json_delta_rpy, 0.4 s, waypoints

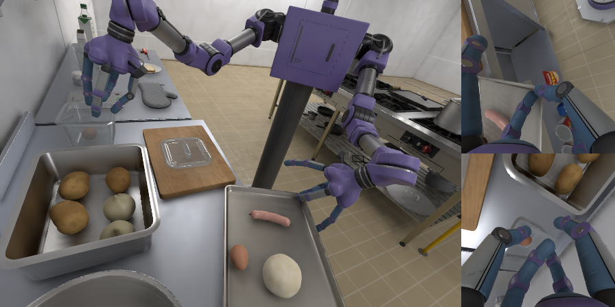R 747 -597 200, 22 -25 -94, 33 -89 31, 43, tips 0 -31 185, 52 0 189, -1 31 189, 22 0 152. L 684 50 20, -18 -58 -79, -83 52 -19, 0, tips 0 4 176, 116 0 177, 0 -16 177, -116 0 177. Camera 1248 -158 510, -81 -8 -58, -23 96 18

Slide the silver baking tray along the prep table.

{"right": {"position": {"x": 18.9, "y": 59.0, "z": -1.4}, "rotation": {"roll": -8.4, "pitch": 1.6, "yaw": 19.9}, "grip": 0.25, "thumb": {"thumb_x": 0.0, "thumb_y": -7.5, "thumb_z": -1.9}, "index": {"index_x": 5.4, "index_y": 0.0, "index_z": -1.9}, "middle": {"middle_x": 0.0, "middle_y": 0.1, "middle_z": 0.0}, "ring": {"ring_x": 1.5, "ring_y": 0.0, "ring_z": -3.1}}, "left": {"position": {"x": -0.4, "y": -0.2, "z": 0.2}, "thumb": {"thumb_x": -1.0, "thumb_y": -14.0, "thumb_z": -10.0}, "index": {"index_x": -0.1, "index_y": 0.0, "index_z": 0.0}, "middle": {"middle_x": 1.8, "middle_y": 24.0, "middle_z": -16.0}, "ring": {"ring_x": 0.1, "ring_y": 0.0, "ring_z": 0.0}}}
